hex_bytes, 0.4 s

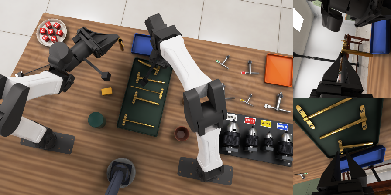R 43 913 322, 5 98 18, -92 -2 39, 20. L -107 772 373, 73 0 68, -1 100 0, 8. Camera 943, 0 98 21, 100 0 0

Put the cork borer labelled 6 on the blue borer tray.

7D880484C81A78F71EBC37FF8007FF800800800FFF
